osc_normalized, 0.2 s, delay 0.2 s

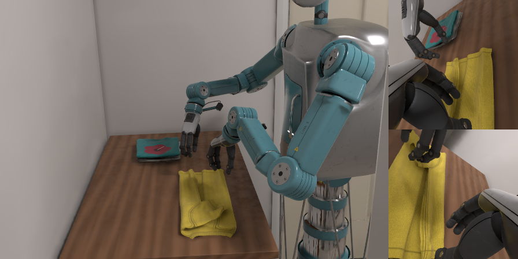R 435 -200 98, 0 0 -100, 45 89 0, 35, tips 15 22 125, 21 72 126, 4 72 125. L 338 -35 99, 0 1 -100, -61 79 0, 35, tips 15 -22 124, 21 -72 125, 4 -72 125. Base. Camera 458 1301 683, -2 -95 -32, -100 3 -3

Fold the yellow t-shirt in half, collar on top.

[0.024, 0.015, 0.000, 0.000, -0.001, 0.147, 0.28, 0.000, 0.000, 0.000, 0.000, 0.000, 0.000, 0.000, 0.000, 0.000, 0.012, -0.179, 0.003, 0.001, 0.000, -0.194, 0.27, 0.000, 0.000, 0.000, 0.000, 0.000, 0.000, 0.000, 0.000, 0.000, 0.000, 0.000, 0.000]
